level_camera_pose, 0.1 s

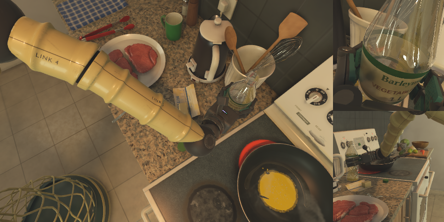R 226 546 277, 67 26 70, 73 0 -69, 75. Camera 664, -3 92 39, 100 3 0
R557637319567526570573500431075

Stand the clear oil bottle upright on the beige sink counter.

R557637319566526570573500431112
